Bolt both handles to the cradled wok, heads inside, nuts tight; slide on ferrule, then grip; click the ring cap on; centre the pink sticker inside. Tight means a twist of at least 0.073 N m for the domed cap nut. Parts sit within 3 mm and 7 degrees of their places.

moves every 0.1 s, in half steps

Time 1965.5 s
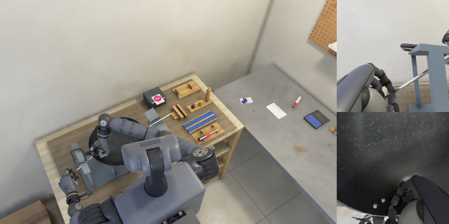C552 R404830427429549448562577488001t517533606i519555607m506545563r490543556l478542551e498798434 L378848413501558581564562455000t517459605i519444607m507455563r490457556l478459551e422827289

R502500501518488513500i500502500 L501496498475518482500
R502500501523484517500 L501502498473516481500e529516542
R500500500525484518500t500500501i500502500m500499502r500499502l500499501 L500502500473516481500e475502517
R498500499525484518500t499502500i499503500m500499506r500499504l500499504 L498500499473518481500e447496507
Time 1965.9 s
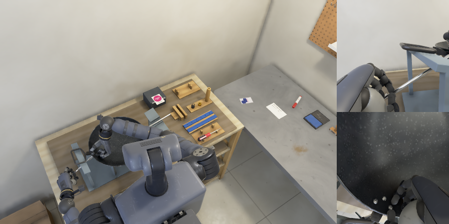C552 R405830428429549449552585509004t518531606i519558607m506544564r490542557l478541551e502799435 L379848412519571568565543437000t517459605i519444607m507455563r490457556l478459551e431831299

R500500500525484518500i499503501m500498507l501498506 L498500499473518481500
R502500501525484518500m500500506r500497504 L498500499472516483500
R502502501524484515500t500501500m500500504r500498504l501499504 L499500502472518483500
R500502500523484517500m500501503e522500510 L499500502473518481500
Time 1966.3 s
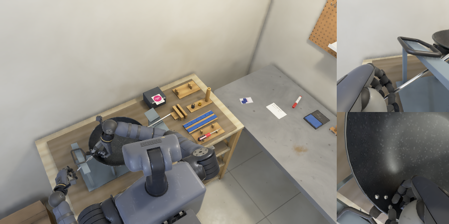C552 R405830428429549449538587530003t517533606i518560608m506543571r490539562l479539557e506801436 L379849412537579549560520422000t517459605i519444607m507455563r490457556l478459551e419830302

R499500502525484518500r500500502l500500502 L497500501473518481500
R499500502525486518500m500500502r500500502 L497498501473518481500
R500502500521486516500r500500502l500500501 L500498500475518482500
R500500500515490511500 L500500500475516482500
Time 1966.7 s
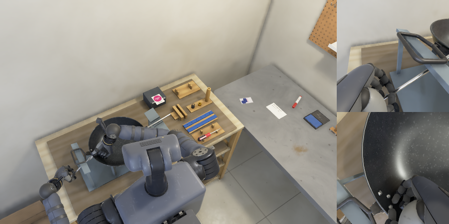C552 R405831428429549449523584549003t517533606i518560608m506543574r490540565l478539559e511802438 L380849411553580527550496414000t517459605i519444607m507455563r490457556l478459551e406826308

Rr500501501 L499500502473516481500
L497498501473518481500
L497498501475518482500
L499500502475518482500
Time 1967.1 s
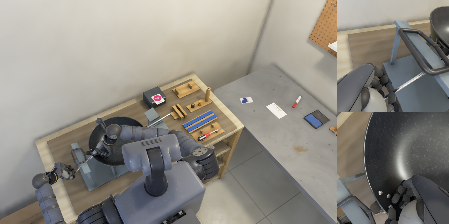C552 R405831428429549450522584550003t517533606i518560608m506543574r490540566l478539559e512802438 L380848410567575504537473411000t517459605i519444607m507455563r490457556l478459551e395822316

L499500502473518481500
L499500502473518481500
L499500502474518484500
R499500497 L499500502474516484500
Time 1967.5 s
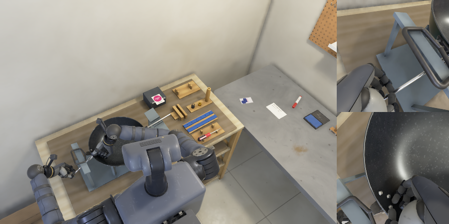C552 R405831428429549450522584550003t517533606i518560608m506543574r490540566l478539559e512802438 L380848410575563481520451415000t517459605i519444607m507455563r490457556l478459551e388816328

R497502497 L499500502475516482500
L500500500485512489500
hold
L501498498500500500500
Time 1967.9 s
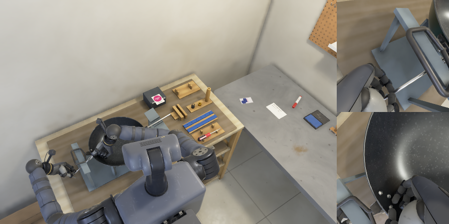C552 R405831428429549450522584550002t517534606i518560607m506543574r490540566l478539559e512802438 L380848410578556471511442419000t517459605i519444607m507455563r490457556l478459551e385812336

Ri499501501
Rt500502501i500497501 L500500500
Rt500504501i500496501
Ri501495500
